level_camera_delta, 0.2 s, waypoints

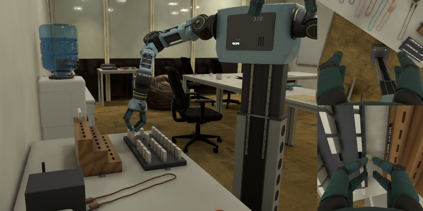R -113 355 1210, -22 97 -7, -92 -23 -32, 6, tips 19 -11 130, 19 11 130, -19 11 131, -19 -12 131. L 296 -94 712, 0 100 0, -77 0 64, 112, tips 19 66 131, 19 -66 131, -19 -66 131, -19 66 131. Base. Camera 468, 0 20 98, 100 -1 0

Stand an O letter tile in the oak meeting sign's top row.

R454457481500500498494t500513494i500479489m500477488r500521489 L500500500500500500500 B500500500
